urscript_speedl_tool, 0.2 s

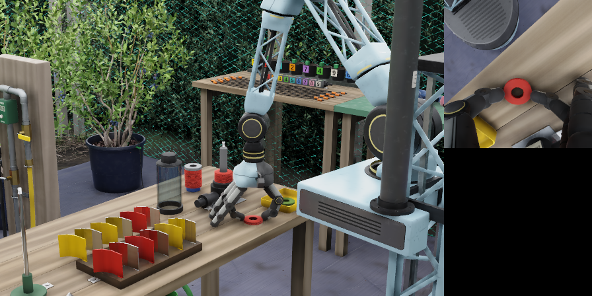R 92 734 1775, 1 100 0, -99 0 -13, 47, tips 0 -37 162, 30 115 166, 0 33 162, -30 113 166. Camera 745, 0 28 96, 100 0 0

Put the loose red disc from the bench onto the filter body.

speedl(in_tool([0.000, 0.000, -0.015, 0.00, 0.00, 0.00]), a=5)
rq_move(186)
set_thumb([0.000, 0.000, 0.000])
set_index([0.000, 0.000, 0.000])
set_middle([0.000, 0.000, 0.000])
set_ring([0.000, -0.014, 0.011])
